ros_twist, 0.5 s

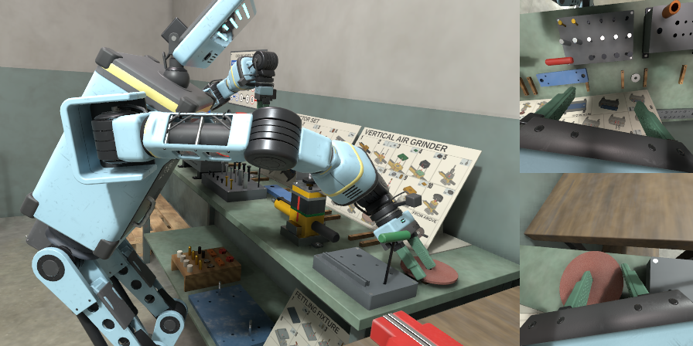R 733 -268 30, 57 -43 -70, -63 -78 -4, 53. L 347 386 255, 2 1 -100, -21 98 0, 106. Base. Camera 379 -1048 407, -2 97 -24, 100 3 7

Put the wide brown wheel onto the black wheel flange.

right_twist: {linear: {x: -0.001, y: 0.001, z: 0.019}, angular: {x: 0.00, y: 0.00, z: 0.00}}
right_gripper: {position: 0.043}
left_twist: {linear: {x: 0.000, y: 0.000, z: 0.000}, angular: {x: 0.00, y: 0.00, z: 0.00}}
left_gripper: {position: 0.106}
cmd_vel: {linear: {x: 0.000, y: 0.000}, angular: {z: 0.000}}
